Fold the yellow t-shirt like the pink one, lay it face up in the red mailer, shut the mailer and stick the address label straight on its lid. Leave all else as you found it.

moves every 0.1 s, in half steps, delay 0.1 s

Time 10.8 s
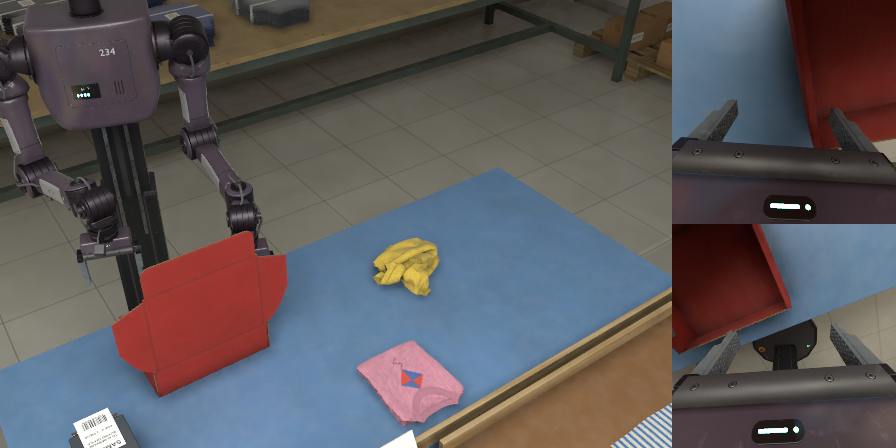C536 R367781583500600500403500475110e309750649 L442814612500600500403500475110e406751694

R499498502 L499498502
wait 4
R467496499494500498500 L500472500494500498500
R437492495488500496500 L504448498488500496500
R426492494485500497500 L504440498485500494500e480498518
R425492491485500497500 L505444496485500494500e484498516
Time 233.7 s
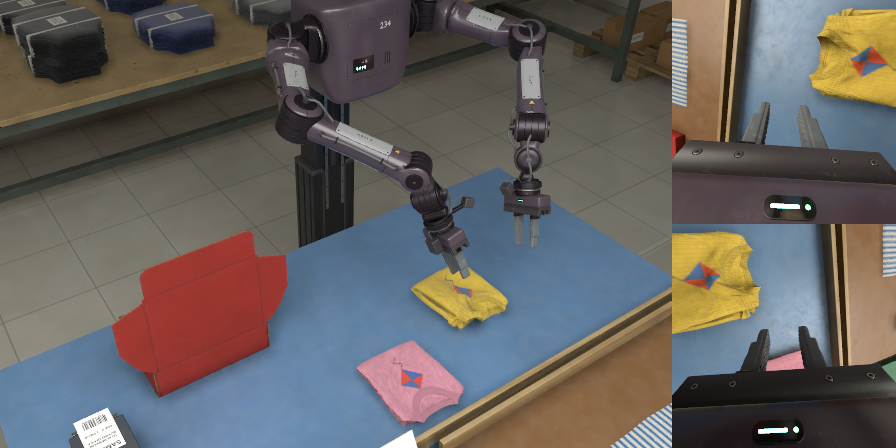C536 R574782584539590481543464417034e479691613 L619783610501590456442536573033e627688709

hold
R499498502
hold
hold
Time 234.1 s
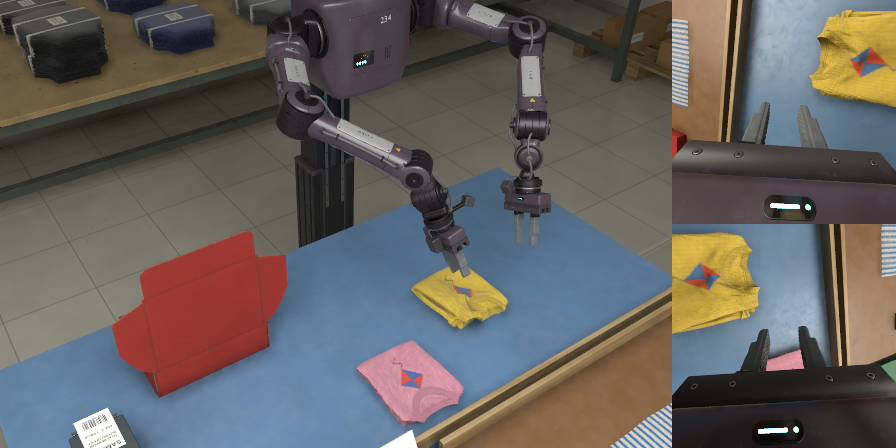C536 R574782584539590481543464417034e479688614 L619782610501590456442536573033e627685708

hold
L494498501
L485502497497498501500
L469506489494494506500
L452510483492492509500
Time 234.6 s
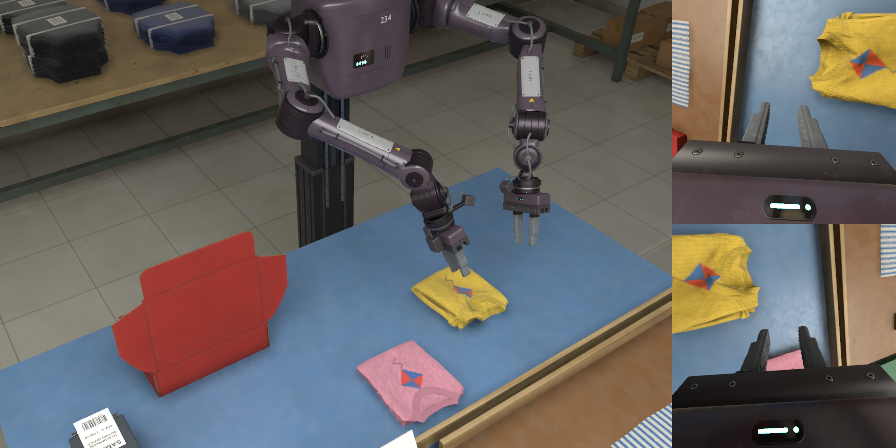C536 R574782584539590481543464417034e479688614 L618782610501590456441537572033e627686708

L436512477488488511500e485540490
L422512473485484516500e483552494
L411512471483478522500e478560493
L404508468481472526500e474564495
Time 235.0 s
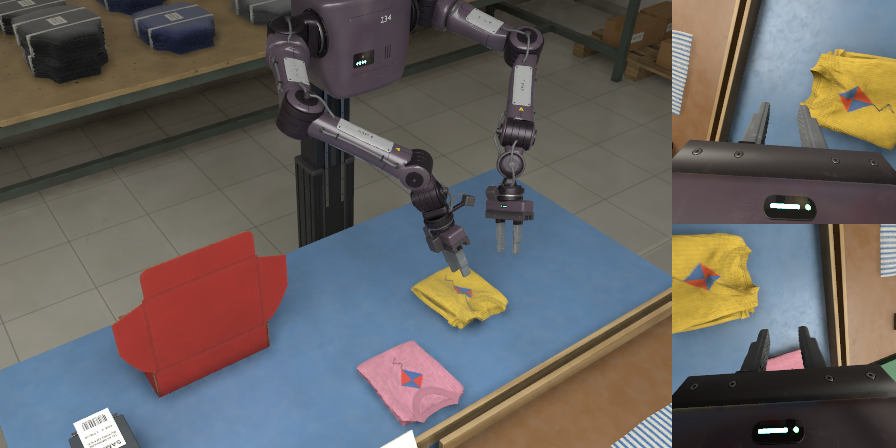C536 R574781584539590481543464417034e479688614 L605785604497585448431536563033e624693707

L403502470480466530500e471568498
L406496472480458535500e466572504
L414490478482452538500e461576508
L426488485484446542500e457578515
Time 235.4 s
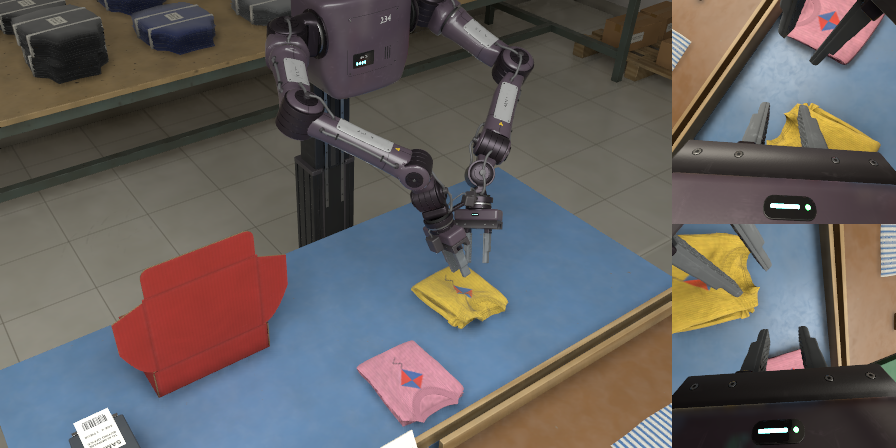C536 R574782584539590481543464417034e479688614 L583786597494576435411525537033e619708708

L444488495488438545500e453578522
L463490505493432548500e448576528
L483498515496428550500e445572533
L502508530499424549500e443568540
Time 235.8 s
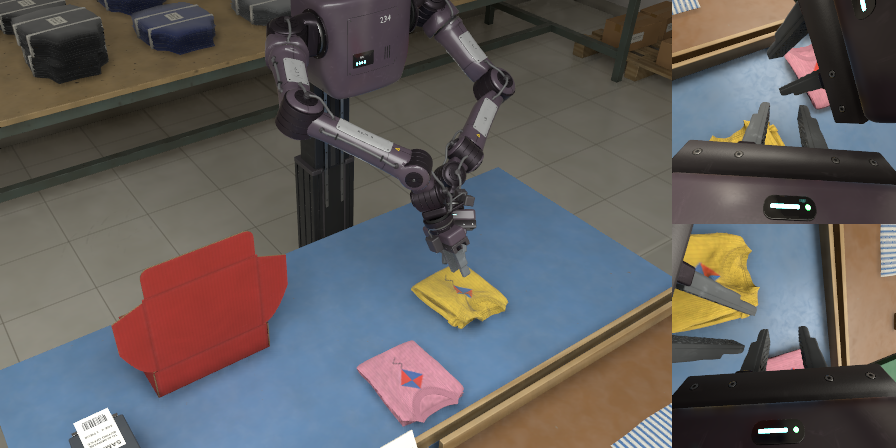C536 R574781583539590481543464417034e479688614 L571784595502569428401493490033e609725714

L517518544504422548500e441562543
L526528560510422547500e440556545
L531538573513422542500e442548546
L534546584517424540500
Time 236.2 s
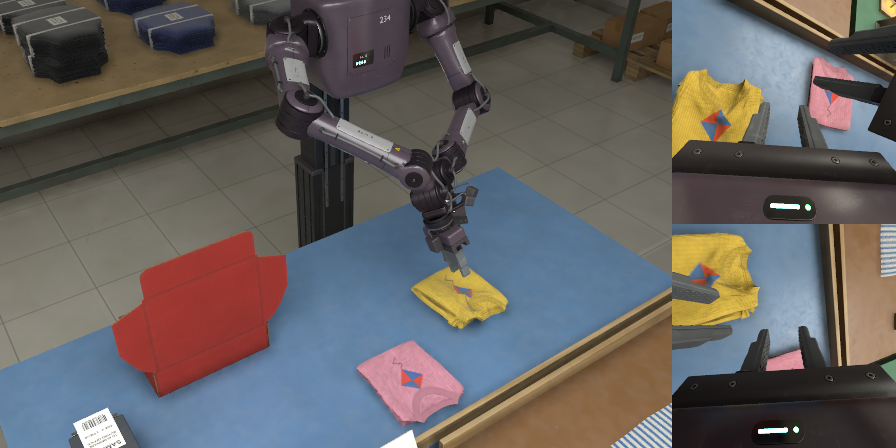C536 R574782584539590481543464417034e479688614 L573788604516576437433461437033e596740724

L530550589519428536500
L526550593520432532500
L520546594520440527500
L514542588518448524500
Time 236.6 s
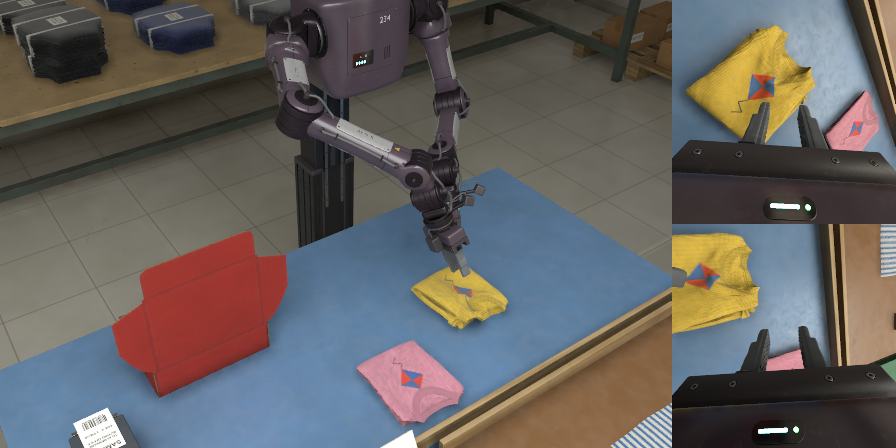C536 R574782584539590481543464417034e479688614 L580799623522589460490461408033e585747735

L509536578517456518500
L505528565515466514500
L502518549512474510500
L500510529508484505500
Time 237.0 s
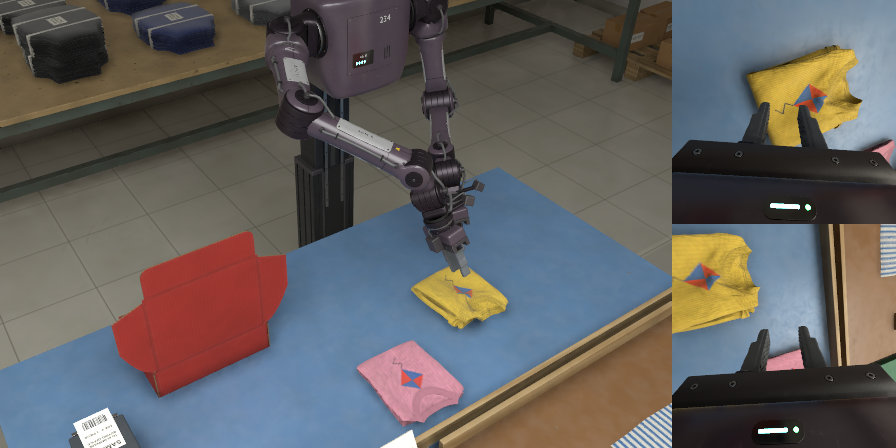C536 R574781584539590481543464417034e479688614 L583807641518596479527475407033e577750743

L501504513503494502500
hold
L499498502
hold
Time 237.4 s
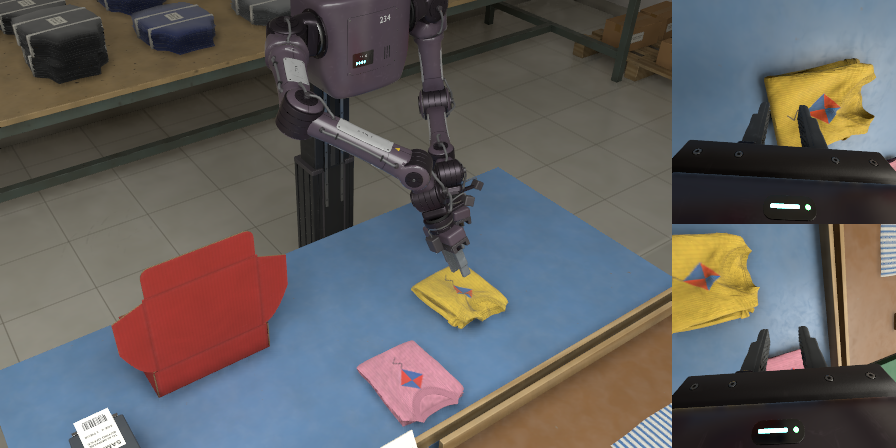C536 R574782583539590481543464417034e479688614 L583809644516597484535479409033e575751744

hold
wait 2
L502498501
hold
hold
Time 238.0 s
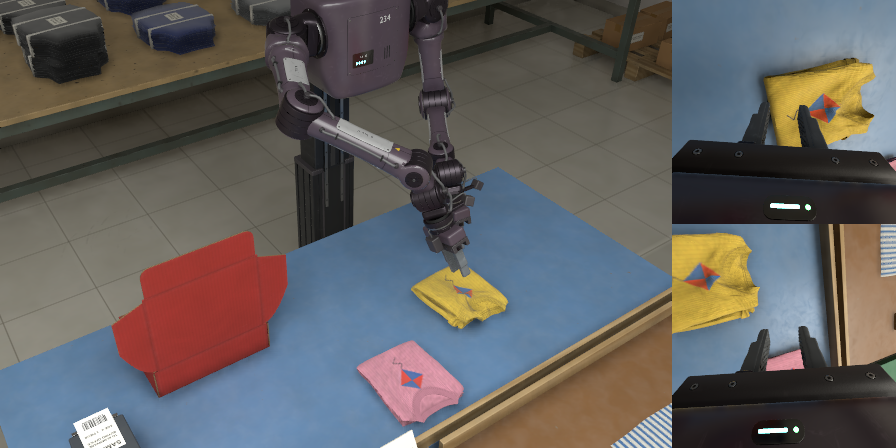C536 R574782584539590481543464417034e479688614 L583809644517597484535479408033e576751744

R491520528503498499500 L498504503
R482540553507496497500 L498510503
R477548561507494497500 L501512503
R476548559507494497500 L499512502500500500503
